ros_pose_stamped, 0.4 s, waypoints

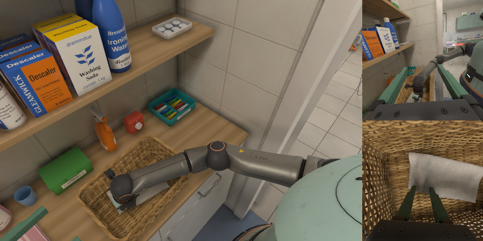R 519 90 920, 23 -5 -97, -15 -99 1, 36. L 388 256 1314, 19 -98 -7, -98 -18 -4, 80. Camera 141 200 1725, 48 -49 -73, -72 -69 -1
right_pose: {position: {x: 0.5189, y: 0.0899, z: 0.9197}, orientation: {x: 0.990, y: -0.075, z: 0.118, w: 0.015}}
right_gripper: {position: 0.0358}
left_pose: {position: {x: 0.3880, y: 0.2563, z: 1.3136}, orientation: {x: 0.554, y: -0.478, z: 0.534, w: 0.424}}
left_gripper: {position: 0.0800}

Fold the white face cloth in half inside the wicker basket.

right_pose: {position: {x: 0.5176, y: 0.0831, z: 0.9680}, orientation: {x: 0.990, y: -0.073, z: 0.118, w: 0.014}}
right_gripper: {position: 0.0452}
left_pose: {position: {x: 0.3879, y: 0.2560, z: 1.3136}, orientation: {x: 0.554, y: -0.478, z: 0.534, w: 0.424}}
